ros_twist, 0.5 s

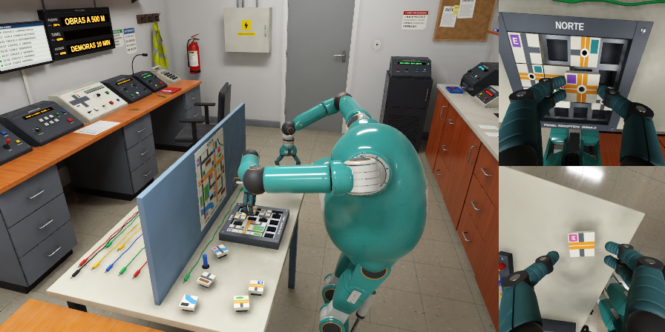R 357 -459 70, -1 0 -100, -95 -31 1, 68, tips 0 -43 145, 12 42 146, -12 42 146. L 442 -26 83, 0 2 -100, 0 -100 -2, 44, tips 0 30 145, 12 -30 146, -12 -30 146. Base. Camera 85 1243 910, 25 -87 -43, -96 -27 -1

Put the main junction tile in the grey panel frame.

right_twist: {linear: {x: 0.000, y: -0.002, z: -0.010}, angular: {x: 0.00, y: 0.00, z: 0.00}}
right_gripper: {position: 0.067}
right_thumb: {thumb_x: 0.000, thumb_y: 0.006, thumb_z: 0.001}
right_index: {index_x: 0.000, index_y: -0.007, index_z: 0.000}
right_middle: {middle_x: 0.000, middle_y: -0.007, middle_z: 0.000}
left_twist: {linear: {x: -0.001, y: 0.000, z: -0.008}, angular: {x: 0.00, y: 0.00, z: 0.00}}
left_gripper: {position: 0.029}
left_thumb: {thumb_x: 0.000, thumb_y: 0.000, thumb_z: 0.000}
left_index: {index_x: 0.000, index_y: 0.000, index_z: 0.000}
left_middle: {middle_x: 0.000, middle_y: 0.000, middle_z: 0.000}
cmd_vel: {linear: {x: 0.000, y: 0.000}, angular: {z: 0.000}}
